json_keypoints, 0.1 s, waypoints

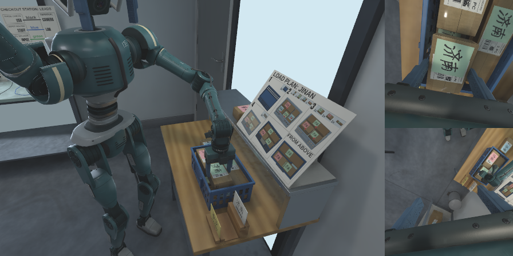R 371 -190 721, 0 0 -100, 0 100 0, 110. L 523 85 147, 1 2 -100, 70 72 2, 77. Base. Camera 764 -528 775, -43 72 -54, 86 51 0
{"right": {"points": [370.9, -190.3, 841.5, 370.8, -255.2, 721.4, 370.9, -125.2, 721.6]}, "left": {"points": [521.6, 82.0, 266.7, 556.6, 119.4, 147.7, 488.6, 49.7, 145.7]}, "base": [0.0, 0.0, 0.000]}

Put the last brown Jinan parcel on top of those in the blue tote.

{"right": {"points": [370.3, -190.4, 840.6, 370.1, -255.3, 720.5, 370.3, -125.3, 720.7]}, "left": {"points": [521.5, 82.1, 226.3, 552.1, 114.5, 107.3, 493.5, 54.5, 105.5]}, "base": [0.4, -0.2, -0.001]}
